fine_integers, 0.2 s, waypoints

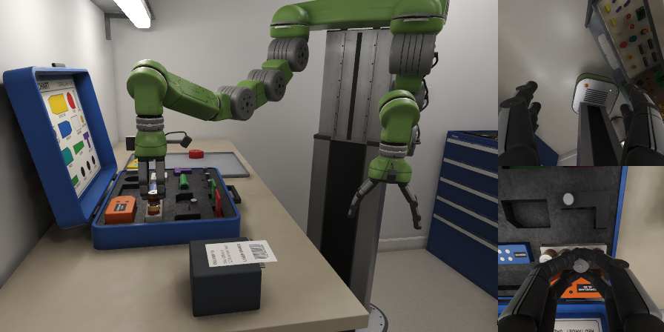R 683 -227 951, 0 0 -100, 70 71 0, 0, tips 19 -5 147, 18 6 147, -18 5 147, -18 -6 147. L 370 230 904, 0 0 -100, 19 -98 0, 126, tips 18 74 147, 18 -74 147, -18 -74 147, -18 74 147. Base. Camera 1199 364 1225, -82 -52 -26, -54 84 3
68282,-22701,95134,11867,29076,-64,0,1908,-499,14665,1842,613,14670,-1842,512,14697,-1842,-606,14658,36963,22988,90444,-31256,-3019,-2,12610,1842,7400,14657,1842,-7407,14654,-1842,-7406,14654,-1842,7408,14654,0,0,0

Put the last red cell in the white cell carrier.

68311,-22731,94164,11855,29071,-64,53,1885,473,14223,1842,-840,14006,-1842,-974,13973,-1842,833,14001,36948,22958,90488,-31275,-2822,25,12610,1842,7400,14657,1842,-7407,14654,-1842,-7406,14654,-1842,7408,14654,1,-6,1
